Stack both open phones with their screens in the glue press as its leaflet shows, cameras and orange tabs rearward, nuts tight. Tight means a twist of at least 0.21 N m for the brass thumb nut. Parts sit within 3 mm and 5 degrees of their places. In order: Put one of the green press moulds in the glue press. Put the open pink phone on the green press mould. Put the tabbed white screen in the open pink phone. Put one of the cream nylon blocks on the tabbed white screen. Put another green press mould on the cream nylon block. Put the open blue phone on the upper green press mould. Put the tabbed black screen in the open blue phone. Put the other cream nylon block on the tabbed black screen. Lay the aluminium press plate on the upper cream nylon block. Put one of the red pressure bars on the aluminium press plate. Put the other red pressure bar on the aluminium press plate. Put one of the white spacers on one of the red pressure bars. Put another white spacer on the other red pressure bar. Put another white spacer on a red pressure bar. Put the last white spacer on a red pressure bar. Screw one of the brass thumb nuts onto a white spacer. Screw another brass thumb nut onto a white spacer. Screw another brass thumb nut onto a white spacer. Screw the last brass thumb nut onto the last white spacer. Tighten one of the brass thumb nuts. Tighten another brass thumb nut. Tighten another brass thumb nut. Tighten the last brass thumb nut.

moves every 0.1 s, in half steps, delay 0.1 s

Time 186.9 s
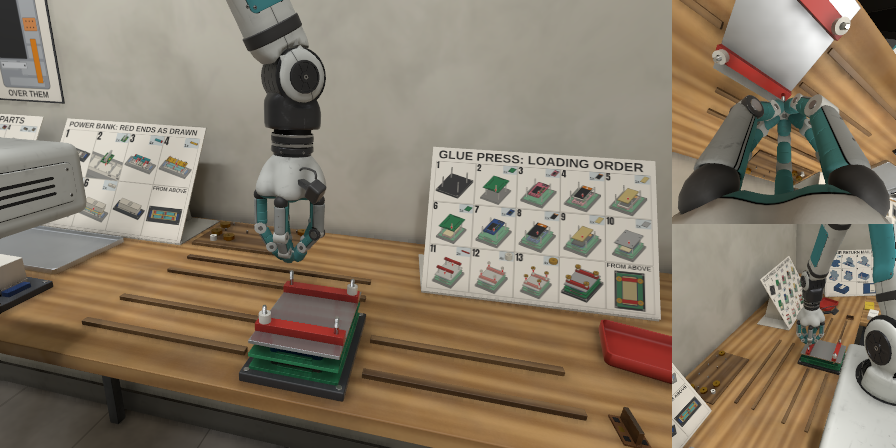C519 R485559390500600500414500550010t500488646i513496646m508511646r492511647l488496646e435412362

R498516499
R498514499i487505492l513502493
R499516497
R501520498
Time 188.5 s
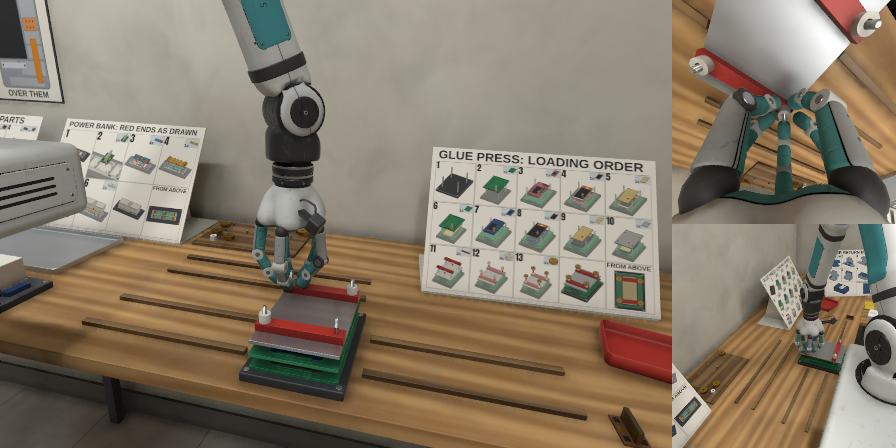C519 R485569390500600500414500550025t500480646i520493646m512517646r488517646l480493646e442417366

hold
hold
R496476502
R491456511
R473458537500498500500
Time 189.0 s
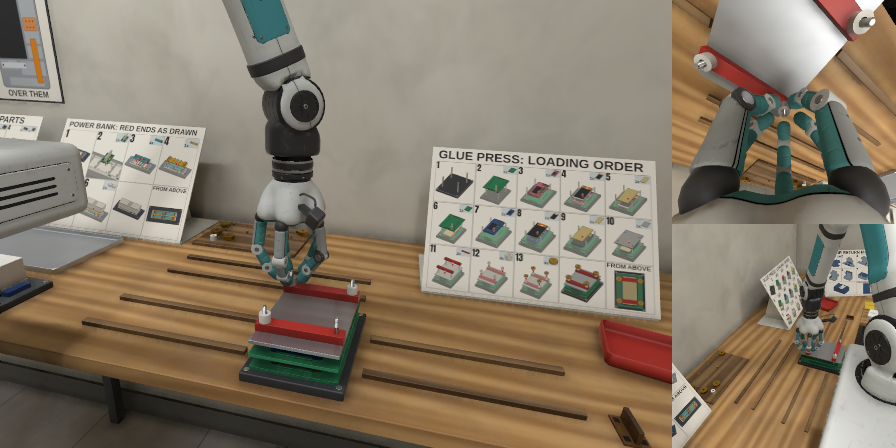C519 R485566391500600500414500550026t500479646i520493647m512517646r487517646l480493646e441416365

R451470566500496500500
R437484586500494500500
R432496594502494501500
R432500599502494501500
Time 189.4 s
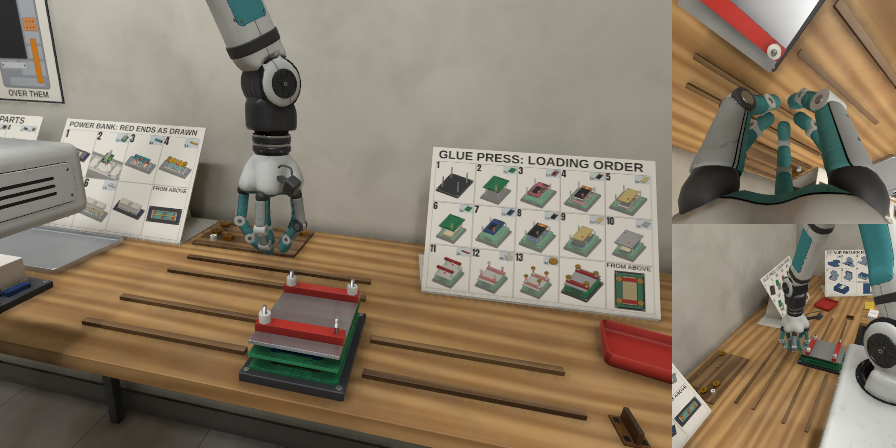C519 R473560407501600500412501547026t500479646i520493647m512517646r487517646l480493646e432413369

R432500599502494501500
R433498597502494501500
R431498596501494503500
R432498599501494503500
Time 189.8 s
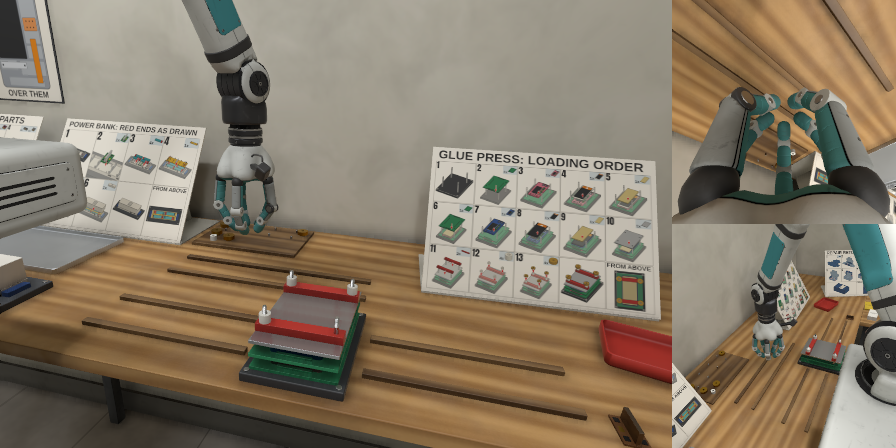C519 R458560429501600500410501543026t500479646i520493647m512517646r487517646l480493646e425414379

R432500599502494501500
R434502595502494501500
R436504592502494501500
R439512587
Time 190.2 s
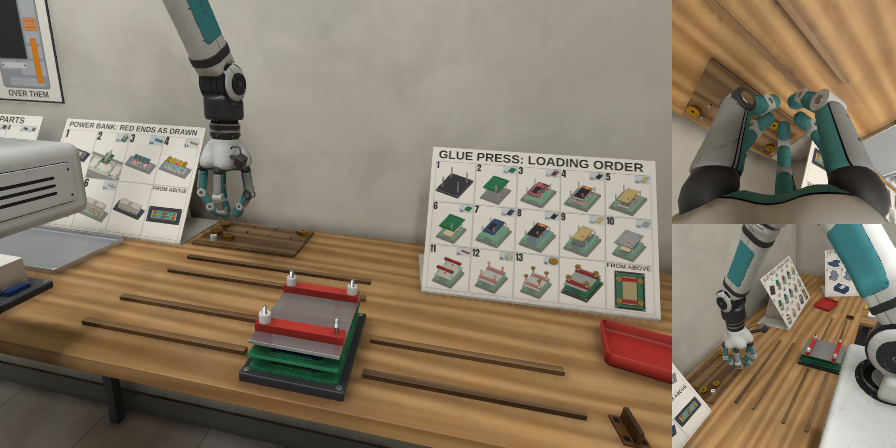C519 R443561451500600499408500539026t500479646i520493647m512517646r487517646l480493646e419419389

R443522580502498501500
R453538567
R464548553
R479548532
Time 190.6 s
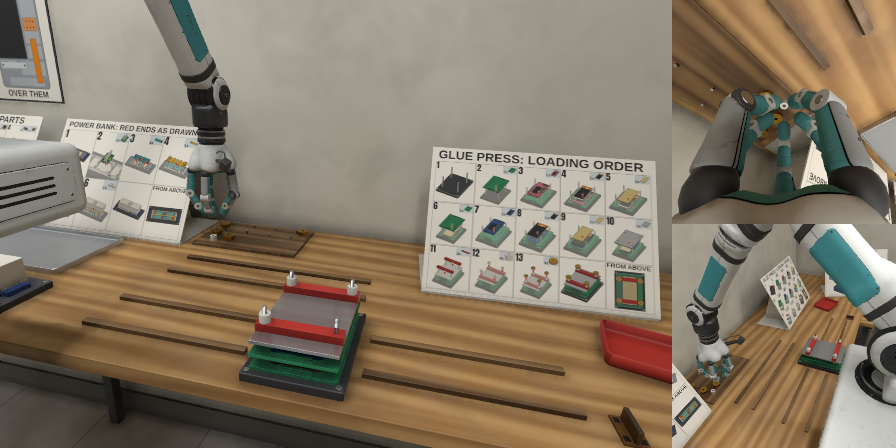C519 R431568468500600499407501538026t500479646i520493647m512517646r487517646l480493646e414427401

R490542513
R499524502
R501506498
hold
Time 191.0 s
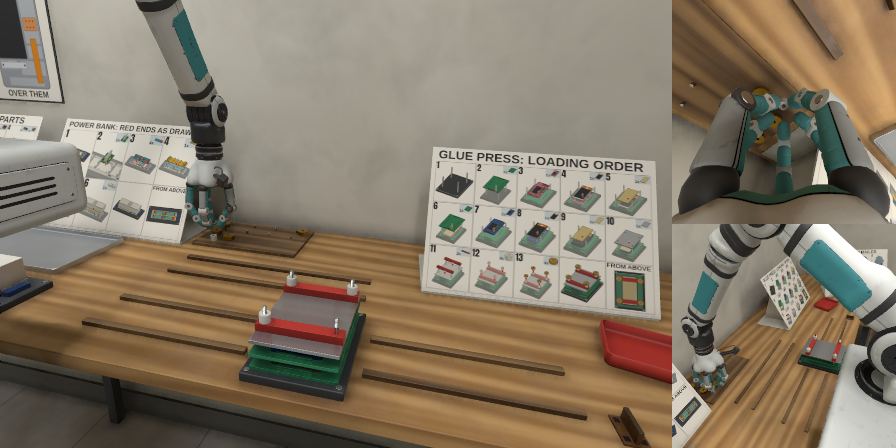C519 R429575471500600500407500538026t500479646i520493647m512517646r487517646l480493646e414434408

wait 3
R502498497
hold
R504498498
hold
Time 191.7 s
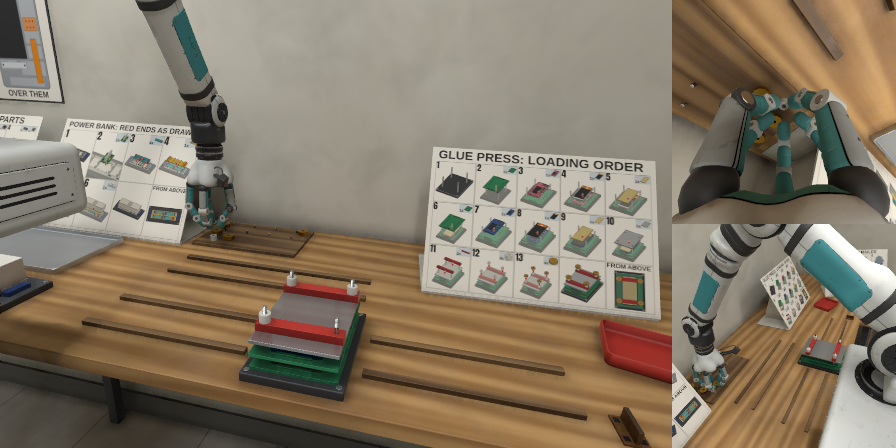C519 R429575471500600500407500538026t500479646i520493647m512517646r487517646l480493646e414434407

hold
hold
R497504498504502500500
R496512500511502502500
R496514500512502503500
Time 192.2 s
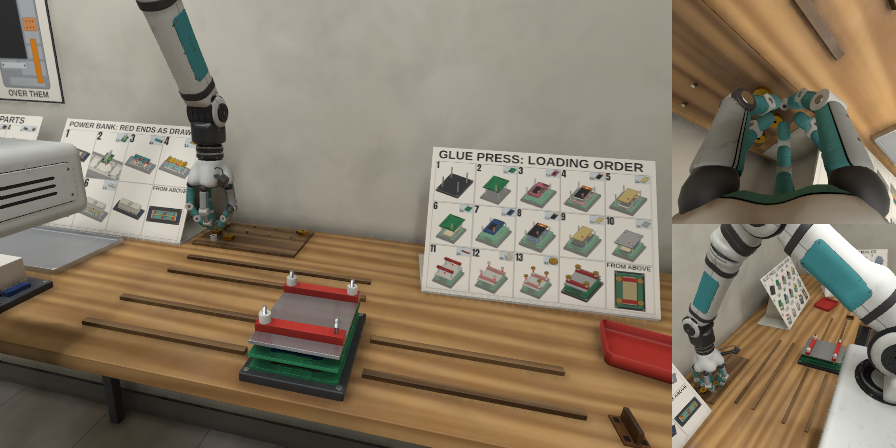C519 R429576471500600501408499538026t500479646i520493647m512517646r487517646l480493646e414434407

R496514500512504503500
R496512500513504501500
R498510499511502502500
R499512497
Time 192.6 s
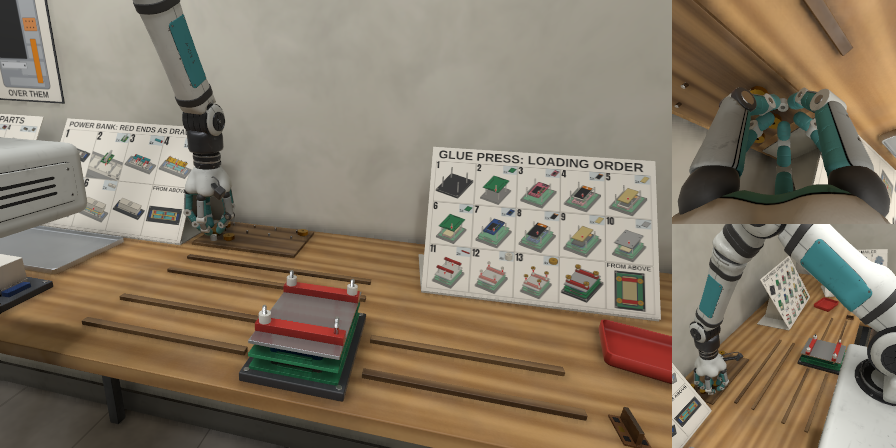C519 R428579472499599511409494540026t500479646i520493647m512517646r487517646l480493646e414434407

R501514498
R500512500
R501510498
R501508498
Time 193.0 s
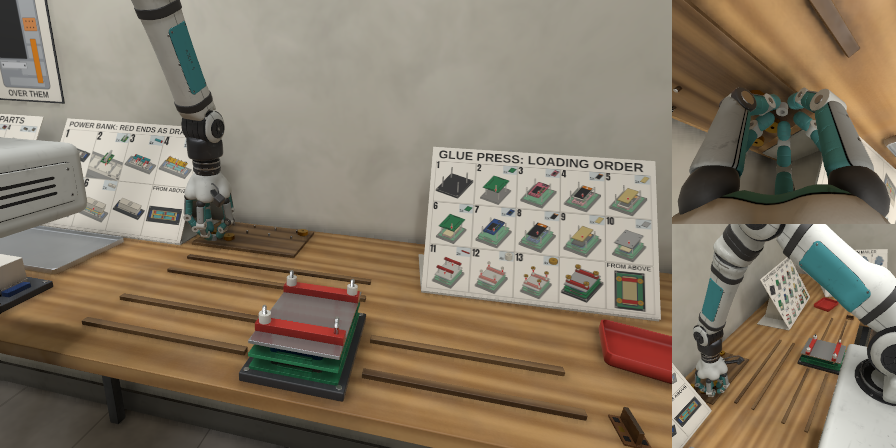C519 R427582472498599513409493540026t500479646i520493647m512517646r487517646l480493646e415435408

R501504498
R499500497498500499500
R499500497496500500500t500501500i498501500m499499500r501499500
R498502496491500499500i498501499l501500500
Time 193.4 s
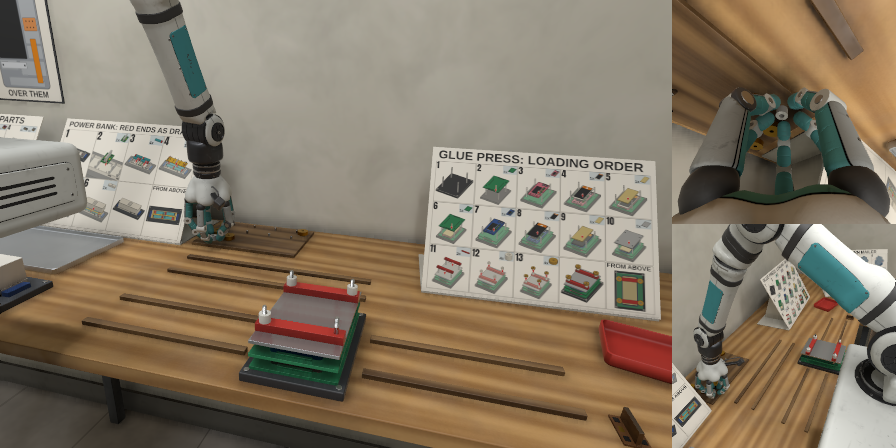C519 R427584472498599512409493540026t500479646i520493647m512517646r487517646l480493646e415436409

R496502495488500497500t500504498i493502497m496495497r504495497l506502498
R496502495486500496500t500502500i499500500m499499500r501499500l502501500
R499502495487500499500t500502499i497501499m498497499r502497499l502501499
Rt500505498i493502497m496494497r504494497l506502497
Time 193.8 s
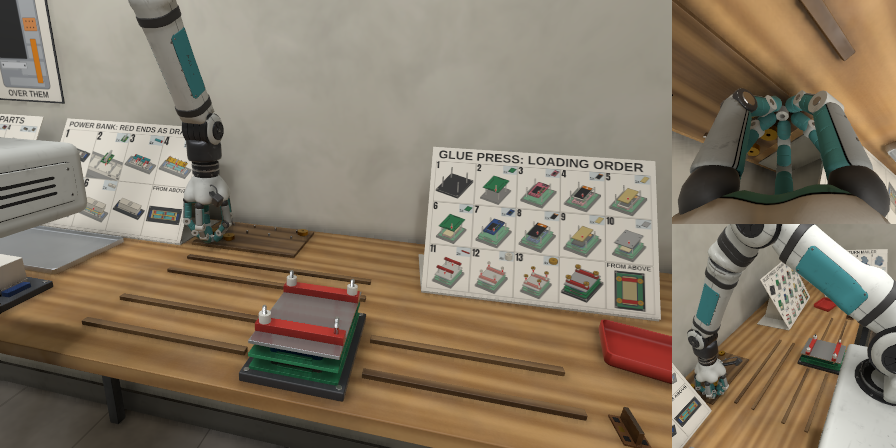C519 R426584471500600503409498541019t500482645i516495645m510514645r490514645l483494645e414438411

Rt500499500i501500500m501500500r499500500l499500500
Rt500502499i496501498m498497498r502497498l504501498
Rt500505498i492503496m495494496r505494496l508503496
Rt500508496i489504494m493491494r507491494l511504494
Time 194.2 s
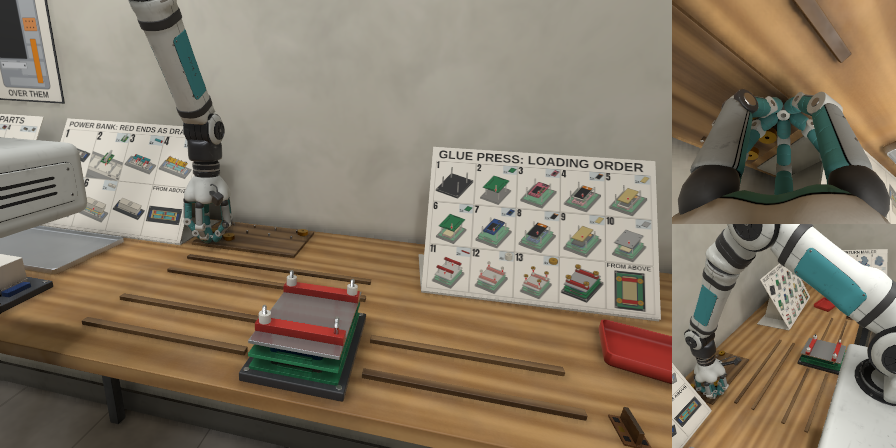C519 R427585471500600500409499541016t500483645i514495645m509512644r491512644l485495644e414439412

hold
Rm495493495
R501494498r505493495
R501490498
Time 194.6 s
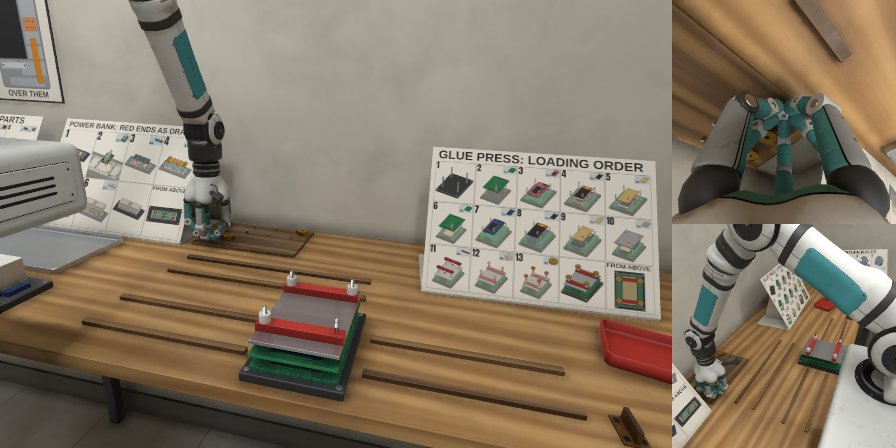C519 R427585471500600500409499541011t500486644i512496644m507510643r492511643l487496644e414439412

R499484497
R499478497
R501478498
hold
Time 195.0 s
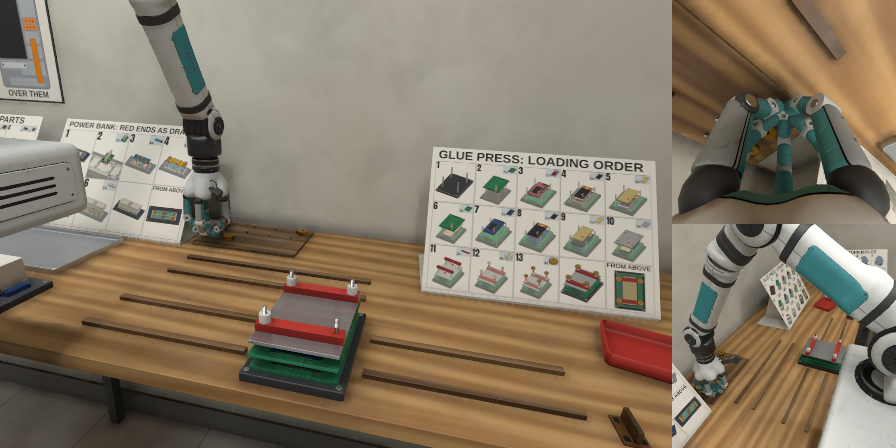C519 R426582471500600500409499541011t500486644i512496644m507511643r492511643l487496644e413437410

hold
hold
R502472497
R505444491
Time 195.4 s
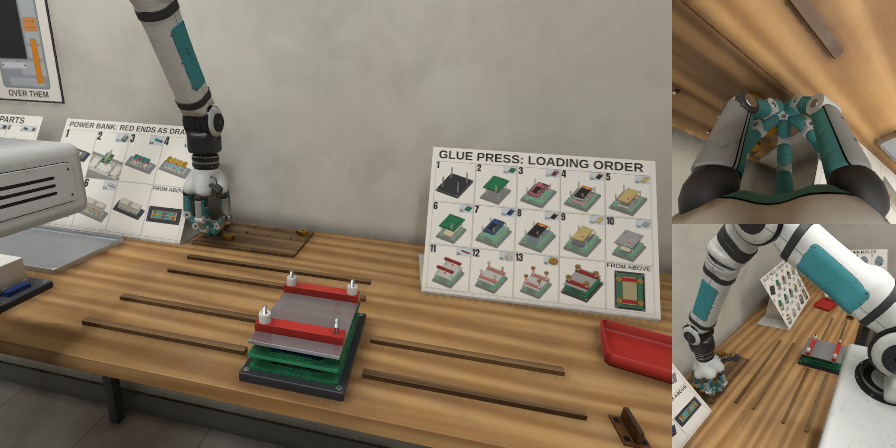C519 R426580471500600500409499541011t500486644i512496644m507511643r492511643l487496644e413437410

R517424475
R530416457498500499500
R542424437
R552440421
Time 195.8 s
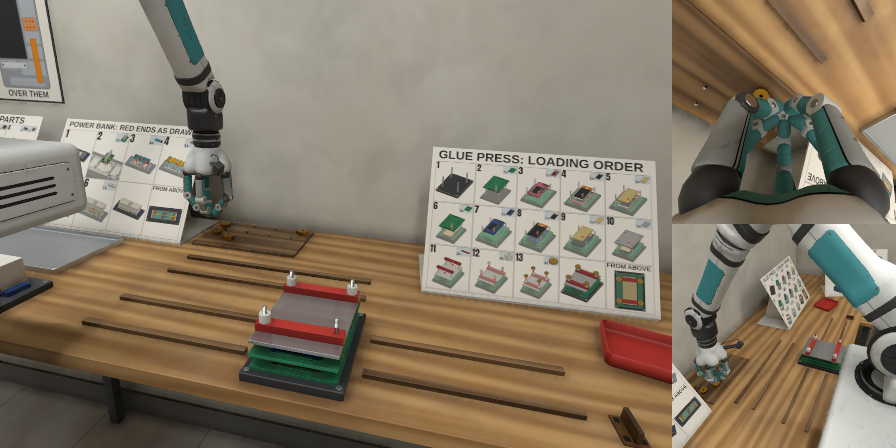C519 R430565466500600500409500541011t500486644i512496644m507510643r492511643l487496644e413426400

R560460412
R563476407
R565488404m496493495r504492495
R565494404
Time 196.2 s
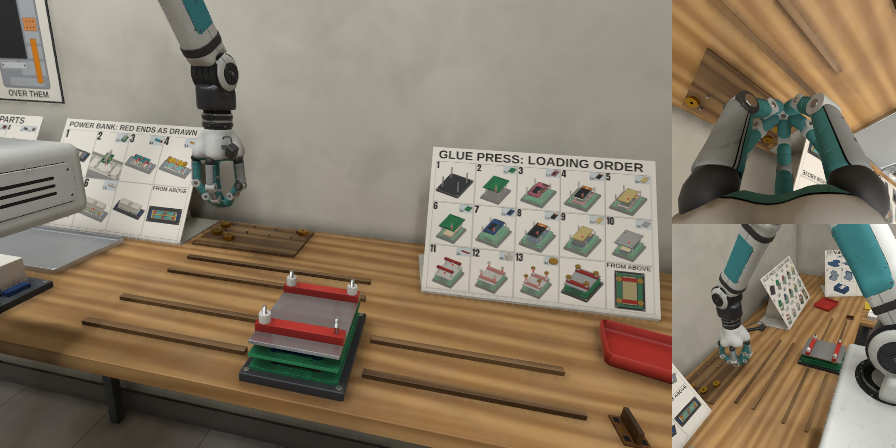C519 R443556447500600500409500541011t500486644i512496644m507510643r492511643l487496644e417416386

R565498404
R564500405
R564500405
R565498404
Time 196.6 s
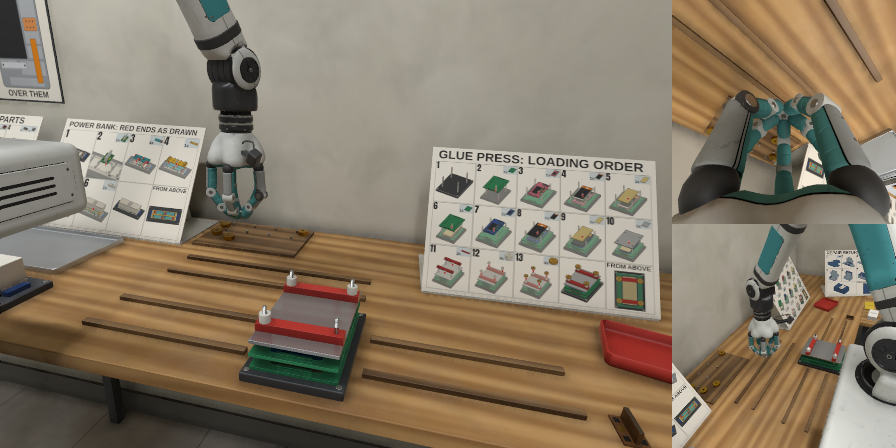C519 R457555426500600500409499541011t500486644i512496644m508510643r492510643l487496644e422412375

R566498405
R565500404
R565500404
R565498404
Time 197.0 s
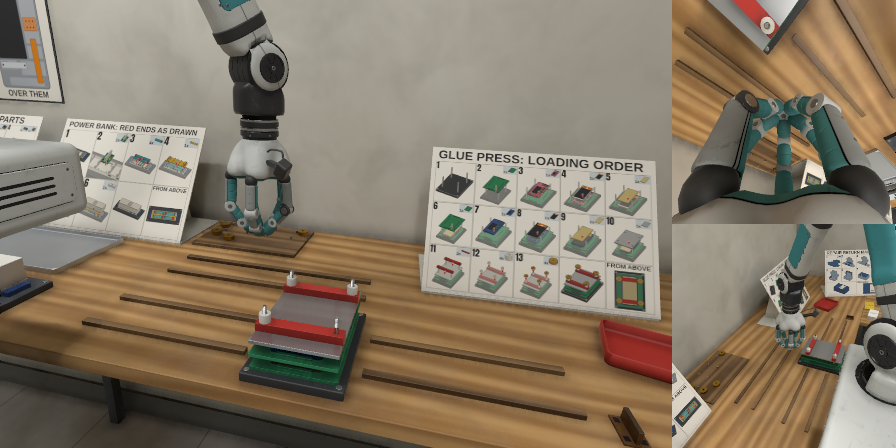C519 R471555405499600500409499541011t500486644i512496644m508510643r492510643l487496644e427410366

R565498406
R564498405
R564500405
R562500409
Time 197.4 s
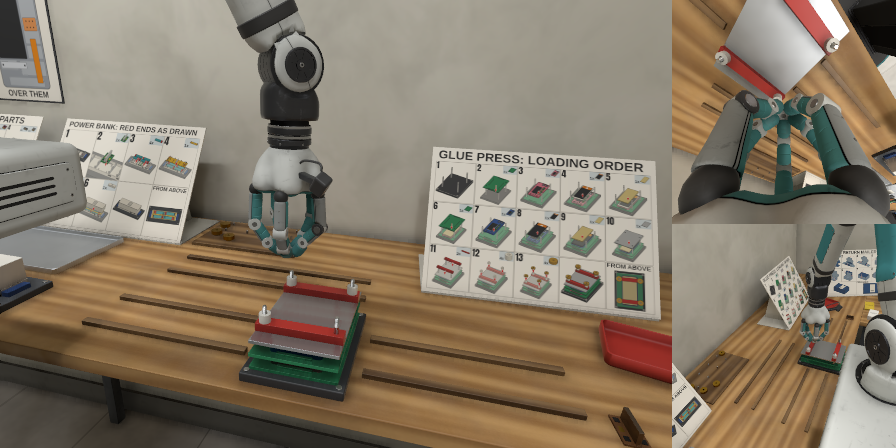C519 R486555384499600500409499541011t500486644i512496644m508510643r492510643l487496644e432410357

R559500414
R554500421
R545498436
R532498454
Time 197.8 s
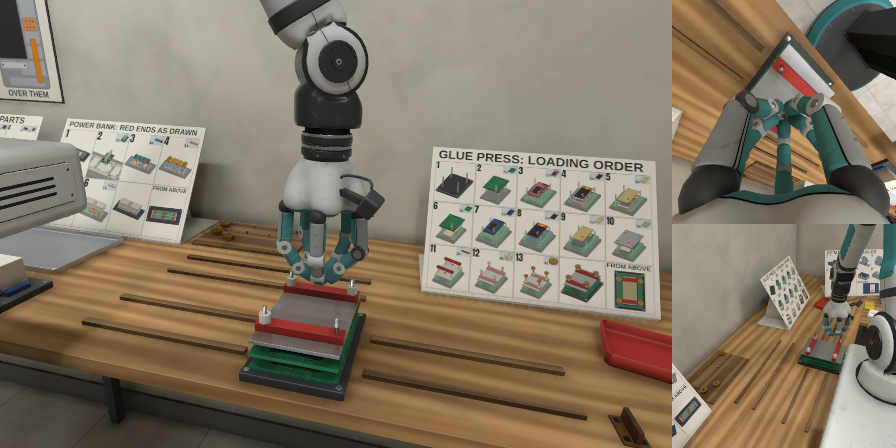C519 R499555364500600500409499541011t500486644i512496644m508510643r492510643l487496644e439412350

R516500477
R504500493
R500498500
hold
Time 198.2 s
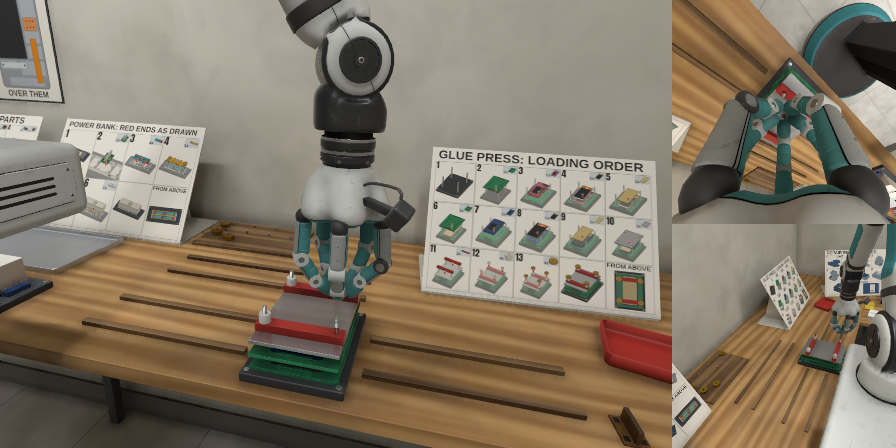C519 R503555358500600500409500541011t500486644i512496644m508510643r492510643l487496644e441413348

hold
hold
R498498503
Ri490504494m496493496r504493496
R497500501
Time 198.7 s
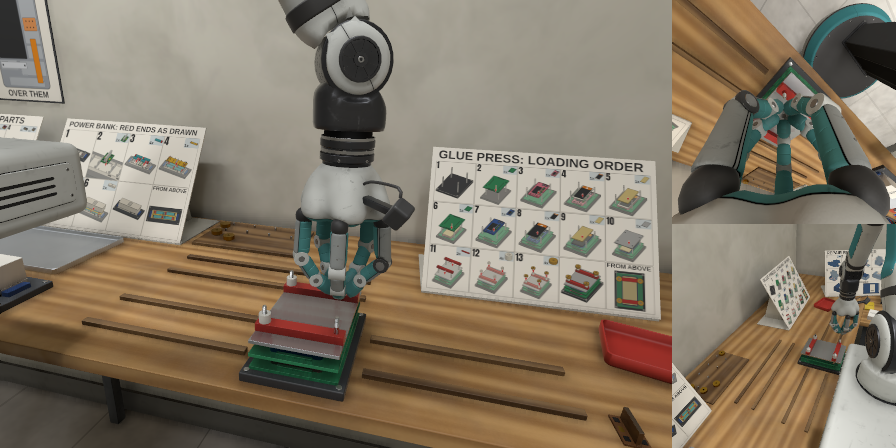C519 R503555358500600500409500541011t500486644i512496644m508510643r492510643l487496644e441413348

hold
hold
hold
R498518499
R497534498
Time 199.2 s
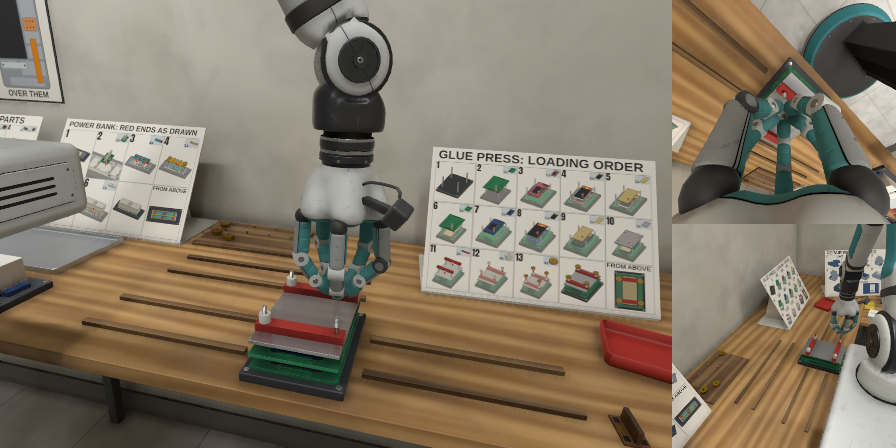C519 R503555358500600500409500541011t500486644i512496644m508510643r492511644l487496644e441413348

R497534498
R498522499
R497516501
R499514502
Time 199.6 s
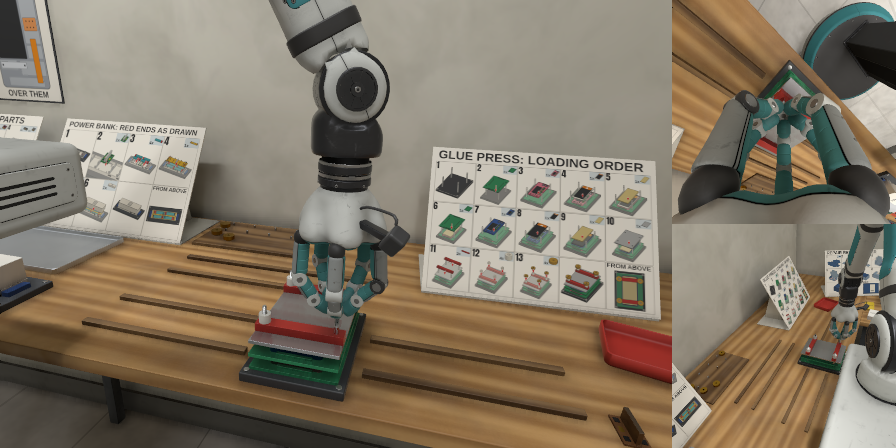C519 R503562358500600500409500541011t500486644i512496644m508510643r492511644l487496644e446416349

R498516499
R498518499
R500520500
R499520502t500504498i493503495m497495497r503494496l507503496
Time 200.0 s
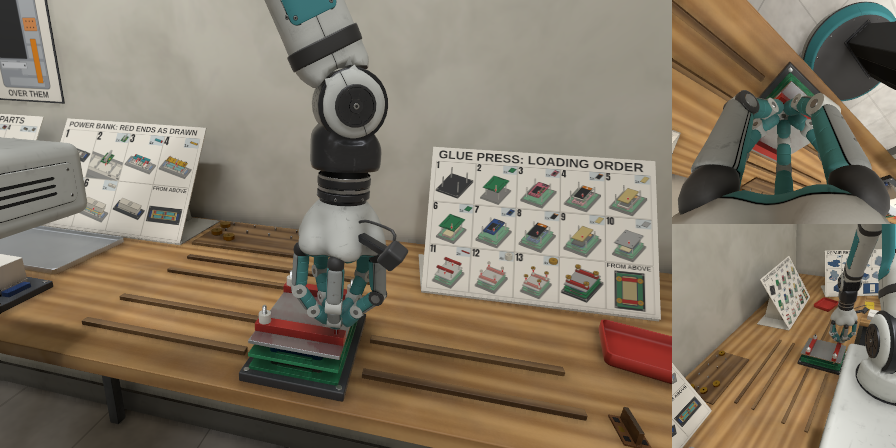C519 R503566358500600500409500541011t500486644i512496644m508510643r492511644l487496644e449418349

R497512501t500501500i498501499m499498499r501498499l503501499
Rt500499500i501500500m500501500r500501500l499500500
hold
Rm501501500r499501500
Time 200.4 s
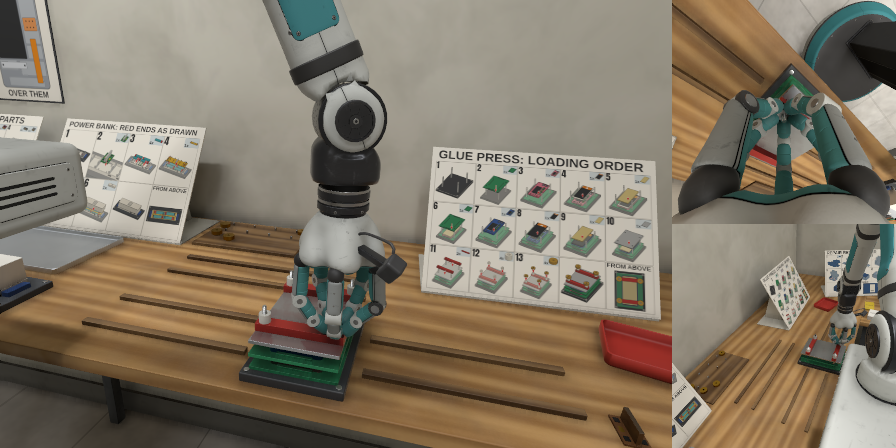C519 R503569358500600500409500541013t500485645i513496644m508511644r492511644l486495644e451419350

Rt500499500i500500499
hold
Rt500499500i501499500l499499500
Rt500496500i505498500m503504500r497503500l495498500
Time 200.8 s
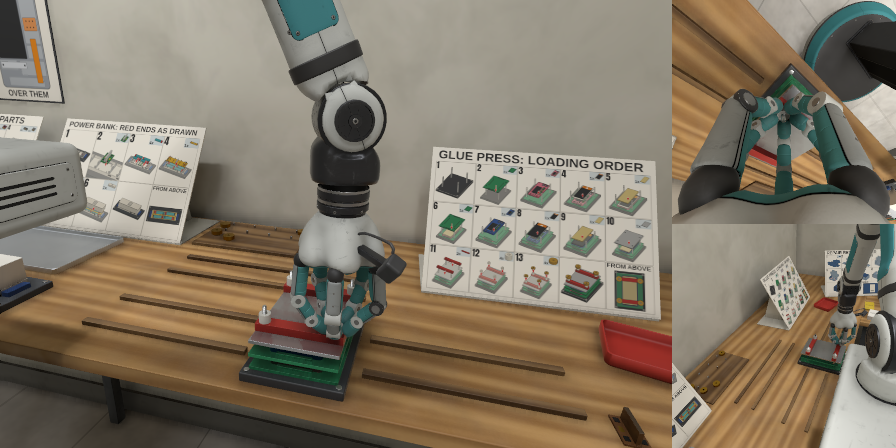C519 R503569358500600500409500541015t500484644i514496644m509512644r491513644l485495644e451419350

Rt500492501i509497502m505507501r495507501l491497501
Rt500492502i509497502m505508502r495508502l492497502
Ri507498502m504506502r496506502l494498502
Rt500497501
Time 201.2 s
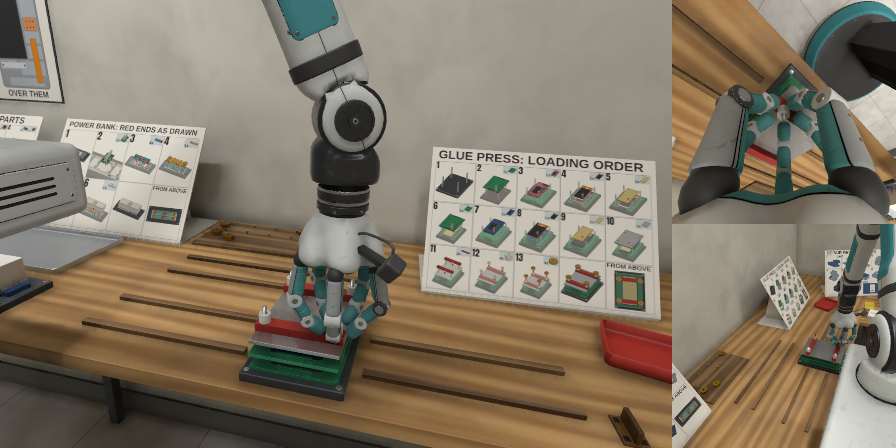C519 R503569358500600500409500541029t500477645i521493645m513518645r487518645l478493645e451419350

Ri503499501m502502501r498502501l498500501
hold
Rl499500501
Rt500499500
hold
R497496501
R493480508
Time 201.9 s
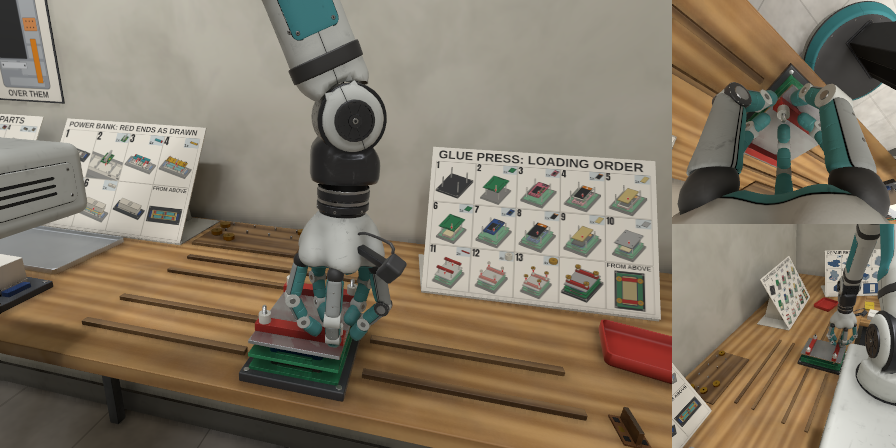C519 R503569358500600500409500541037t500473646i525492646m516521646r484521646l475492647e451419350

R486462524
R467462555
R450472584502502501500
R441482602502504501500
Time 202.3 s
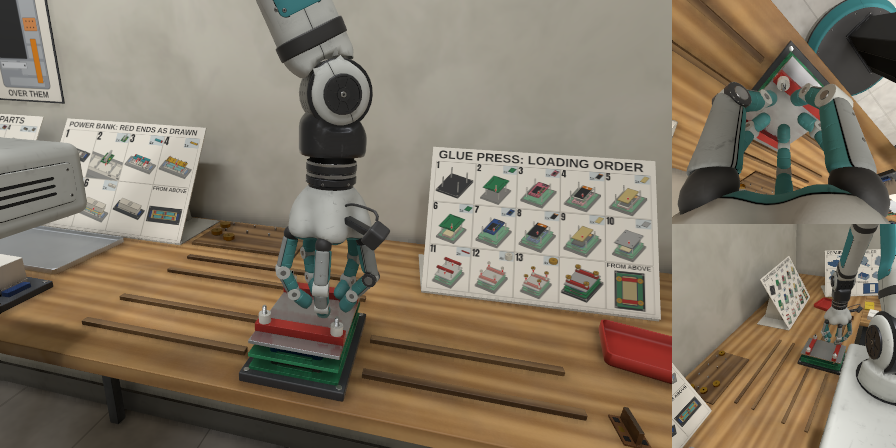C519 R497562367500600500409500541037t500473646i525492646m516521646r484521646l475492647e444415352

R438490607500508500500
R437494609500508500500
R436498611502508501500
R436498611502508501500
